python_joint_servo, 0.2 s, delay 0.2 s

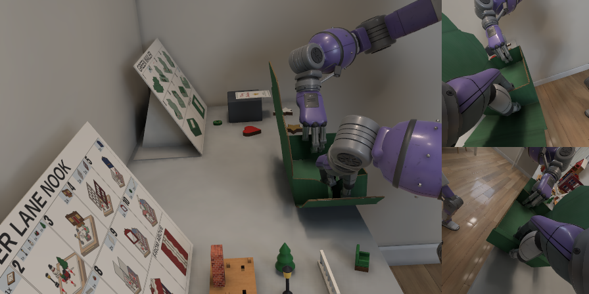R joints 78 44 -63 92 86 -69 -50, 488 -138 820, 0 -12 -99, 5 99 -12, 7, tips 16 39 124, 23 62 125, 6 62 124, -11 42 57. L joints 60 32 -38 86 82 -75 -49, 477 85 802, -14 -13 -98, -19 98 -10, 0, tips 13 -39 124, 24 -52 126, 6 -55 126, -10 -43 57. Torso joints 422. Base. Camera 707 864 1273, 2 -92 -40, -100 1 -7
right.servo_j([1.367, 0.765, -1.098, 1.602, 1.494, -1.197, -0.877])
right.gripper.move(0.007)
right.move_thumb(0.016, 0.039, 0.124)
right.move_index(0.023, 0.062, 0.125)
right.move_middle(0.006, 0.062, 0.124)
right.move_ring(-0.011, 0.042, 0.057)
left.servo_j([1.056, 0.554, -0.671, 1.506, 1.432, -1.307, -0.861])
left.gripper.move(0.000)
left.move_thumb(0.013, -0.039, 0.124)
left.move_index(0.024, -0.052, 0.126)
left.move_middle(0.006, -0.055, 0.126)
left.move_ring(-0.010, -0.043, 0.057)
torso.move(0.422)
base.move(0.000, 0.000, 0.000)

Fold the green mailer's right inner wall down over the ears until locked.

right.servo_j([1.366, 0.761, -1.099, 1.595, 1.496, -1.198, -0.878])
right.gripper.move(0.000)
right.move_thumb(0.018, 0.061, 0.115)
right.move_index(0.022, 0.054, 0.122)
right.move_middle(0.005, 0.053, 0.120)
right.move_ring(-0.011, 0.043, 0.057)
left.servo_j([1.058, 0.553, -0.674, 1.506, 1.420, -1.304, -0.849])
left.gripper.move(0.005)
left.move_thumb(0.013, -0.036, 0.124)
left.move_index(0.024, -0.056, 0.126)
left.move_middle(0.006, -0.058, 0.126)
